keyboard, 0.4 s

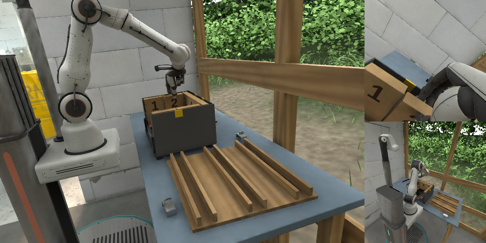R -81 261 1250, -5 97 22, -24 -23 94, 24, tips 21 44 176, 34 89 178, 9 90 177, -14 60 80, -31 59 72. Base. Camera 475, -4 32 95, 99 11 0

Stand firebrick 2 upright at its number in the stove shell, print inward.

> a1 r1 x15
